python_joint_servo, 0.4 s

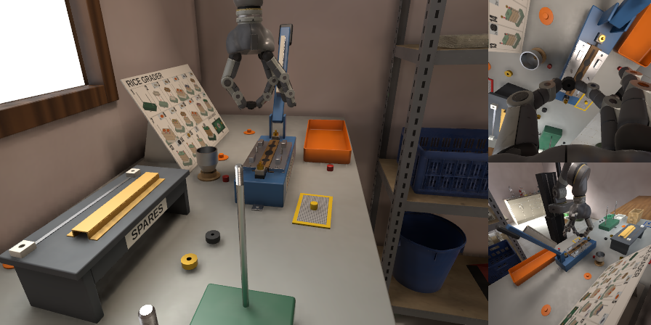R joints 5 43 -46 88 13 74 87, 548 -356 206, 0 0 -100, -97 -24 0, 21, tips 0 -25 175, 30 97 176, 0 19 177, -30 95 176. Torso joints 787. Base. Camera 482 397 356, 11 -91 -39, -99 -11 -4
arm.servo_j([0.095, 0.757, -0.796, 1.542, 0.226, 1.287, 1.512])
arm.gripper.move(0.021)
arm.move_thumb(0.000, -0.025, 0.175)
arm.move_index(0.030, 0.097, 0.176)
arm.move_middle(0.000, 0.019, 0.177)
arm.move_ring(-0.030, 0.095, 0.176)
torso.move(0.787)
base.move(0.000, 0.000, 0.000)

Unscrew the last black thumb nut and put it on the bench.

arm.servo_j([0.251, 0.826, -0.699, 1.301, 0.123, 1.420, 1.222])
arm.gripper.move(0.007)
arm.move_thumb(0.000, -0.019, 0.174)
arm.move_index(0.030, 0.096, 0.176)
arm.move_middle(0.000, 0.008, 0.173)
